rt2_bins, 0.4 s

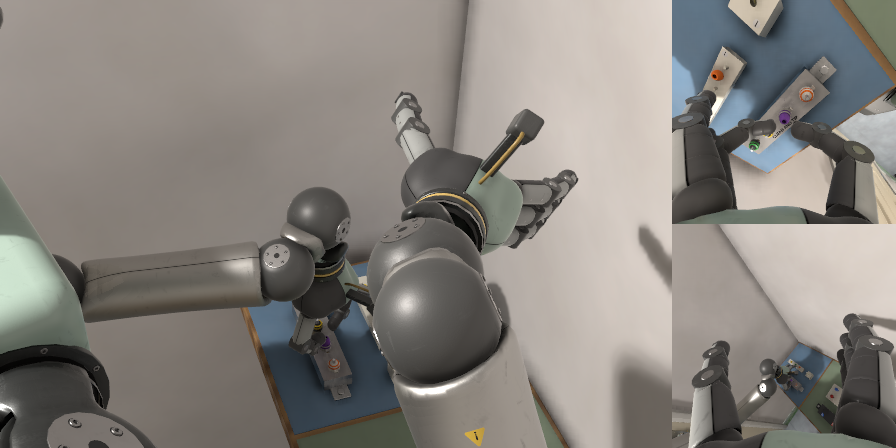R 504 -109 1346, 73 62 -29, 50 -77 -40, 126, tips 0 -75 145, 23 74 147, 0 74 147, -23 74 147. L 532 175 828, 8 5 -100, -93 -35 -9, 15, tips 0 16 128, 23 -81 143, 0 -16 131, -23 -90 139. Base. Camera 16 -624 1902, 41 62 -67, 84 -55 1

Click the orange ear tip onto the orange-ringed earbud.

0 128 128 128 128 128 128 0 128 128 128 128 128 128 128 128 128 128 128 128 163 126 130 125 135 99 216 128 129 129 128 118 121 128 128 128 128 125 125 128 128 128
